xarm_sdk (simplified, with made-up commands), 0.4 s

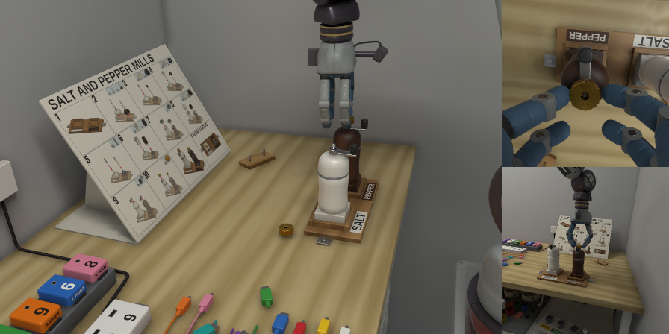R 630 -314 1017, -3 0 -100, -11 99 0, 26, tips 18 -20 146, 18 23 146, -18 23 146, -18 -22 146. Base. Camera 435 616 1376, 34 -83 -44, -93 -36 -6
arm.set_servo_cartesian([629.9, -313.9, 1016.6, 179.9, -1.8, -173.7])
arm.set_gripper_position(178)
arm.move_thumb(17.8, -19.7, 146.1)
arm.move_index(18.4, 22.7, 146.1)
arm.move_middle(-18.4, 22.7, 146.3)
arm.move_ring(-18.4, -22.3, 146.3)
base.move(0.0, 0.0, 0.0)

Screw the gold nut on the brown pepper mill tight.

arm.set_servo_cartesian([626.1, -303.4, 1011.3, 180.1, -14.0, -139.4])
arm.set_gripper_position(192)
arm.move_thumb(18.8, -22.0, 146.1)
arm.move_index(18.4, 22.8, 146.0)
arm.move_middle(-18.4, 22.5, 146.0)
arm.move_ring(-18.4, -21.9, 146.4)
